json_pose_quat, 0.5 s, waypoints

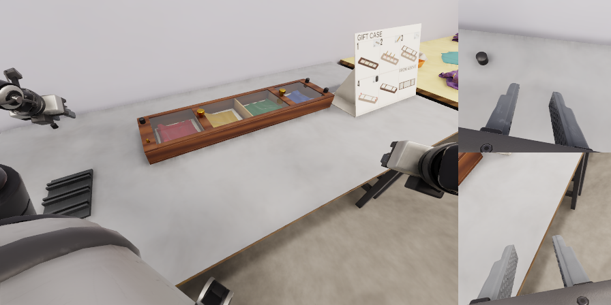R 499 -144 142, 75 0 -66, 0 -100 0, 42. L 279 774 80, 48 50 -72, 73 -68 0, 37. Base. Head 30 45. Camera 110 41 418, 61 35 -71, 50 -87 0
{"right": {"position": [0.499, -0.144, 0.142], "rotation": [0.001, -0.912, -0.002, -0.410], "gripper": 0.042}, "left": {"position": [0.279, 0.774, 0.080], "rotation": [0.147, -0.851, -0.369, -0.344], "gripper": 0.037}, "base": [0.000, 0.000, 0.000], "head": [0.522, 0.784]}

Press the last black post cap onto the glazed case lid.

{"right": {"position": [0.499, -0.144, 0.141], "rotation": [0.001, -0.912, -0.001, -0.410]}, "left": {"position": [0.248, 0.859, 0.045], "rotation": [0.204, -0.778, -0.504, -0.315]}}
